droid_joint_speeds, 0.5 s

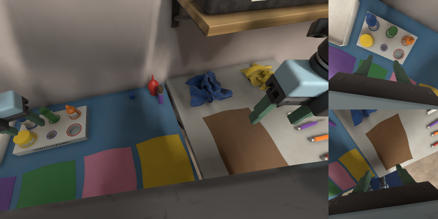R joints 131 64 -73 142 114 -102 89, 314 -250 232, 1 0 -100, -15 -99 0, 70. L joints 114 73 -82 126 -99 90 -108, 436 347 118, 15 7 -99, 32 -95 -1, 58. Torso joints 369. Base. Head -8 56. Camera 198 -10 478, 55 -8 -83, -14 -99 0

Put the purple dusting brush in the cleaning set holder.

[-0.01, 0.00, -0.01, 0.00, -0.01, 0.00, 0.00, 0.36, 0.03, -0.53, -0.09, 0.20, -0.38, 0.04, 0.41, 0.55, 0.002, 0.000, 0.000, 0.000, 0.00, 0.00]
